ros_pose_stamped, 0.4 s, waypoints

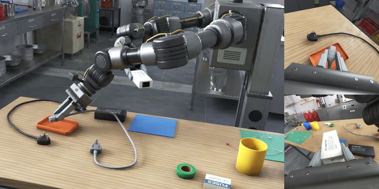R 414 342 151, -49 79 -37, 86 51 -4, 55. L 648 594 53, 59 47 -66, 65 -76 4, 24. Camera 197 1571 555, 15 -92 -36, -98 -18 7
right_pose: {position: {x: 0.4139, y: 0.3417, z: 0.1505}, orientation: {x: -0.418, y: -0.713, z: -0.264, w: 0.497}}
right_gripper: {position: 0.0548}
left_pose: {position: {x: 0.6478, y: 0.5937, z: 0.0528}, orientation: {x: -0.852, y: -0.321, z: -0.393, w: 0.127}}
left_gripper: {position: 0.0245}

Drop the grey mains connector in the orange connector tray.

right_pose: {position: {x: 0.4142, y: 0.3410, z: 0.1509}, orientation: {x: -0.417, y: -0.712, z: -0.268, w: 0.497}}
right_gripper: {position: 0.0450}
left_pose: {position: {x: 0.6479, y: 0.5936, z: 0.0508}, orientation: {x: -0.853, y: -0.319, z: -0.394, w: 0.126}}
left_gripper: {position: 0.0000}
